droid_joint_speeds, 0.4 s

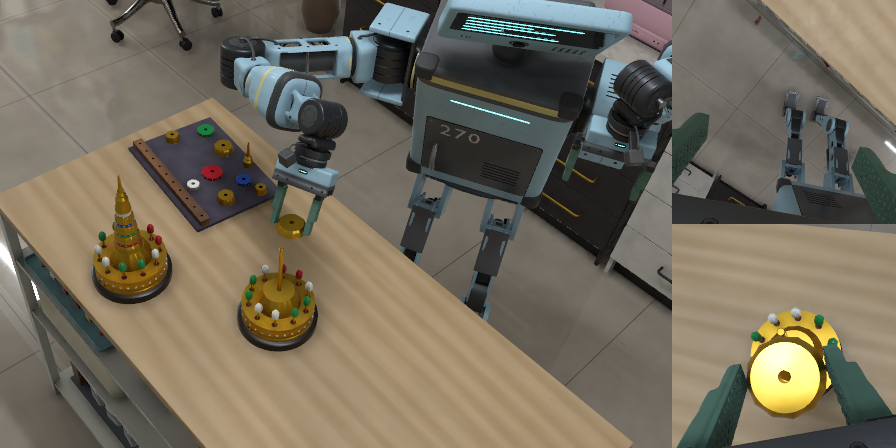R joints 115 59 -79 117 -111 86 62, 536 -287 259, 54 -4 -84, -7 -100 0, 59. L joints 8 143 43 108 144 -89 45, 364 233 427, 0 0 -100, 0 -100 0, 110. Torso joints 452. Base. Camera 1525 57 1356, -67 -17 -72, -34 94 9

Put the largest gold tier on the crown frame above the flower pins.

[-0.03, -0.07, 0.00, -0.18, -0.03, -0.05, -0.10, 0.55, 0.00, 0.00, 0.00, 0.00, 0.00, 0.00, 0.00, 0.00, 0.000, 0.000, 0.000, 0.000]
